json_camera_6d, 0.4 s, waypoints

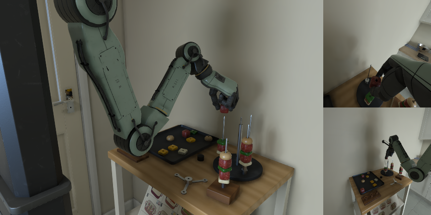R 242 -3 1029, 13 79 60, 93 11 -35, 15, tips 20 33 149, 21 80 150, 8 54 76, -14 52 67. Base. Camera 584, -1 -95 -32
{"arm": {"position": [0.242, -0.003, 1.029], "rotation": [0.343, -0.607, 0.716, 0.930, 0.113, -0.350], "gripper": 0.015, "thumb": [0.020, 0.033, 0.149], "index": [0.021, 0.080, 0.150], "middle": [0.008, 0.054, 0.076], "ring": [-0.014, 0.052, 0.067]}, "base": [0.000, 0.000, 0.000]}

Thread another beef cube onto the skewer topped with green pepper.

{"arm": {"position": [0.246, 0.001, 1.027], "rotation": [0.345, -0.607, 0.716, 0.928, 0.105, -0.358], "gripper": 0.000, "thumb": [0.020, 0.044, 0.146], "index": [0.022, 0.069, 0.147], "middle": [0.008, 0.053, 0.076], "ring": [-0.014, 0.052, 0.067]}, "base": [0.001, 0.000, 0.000]}
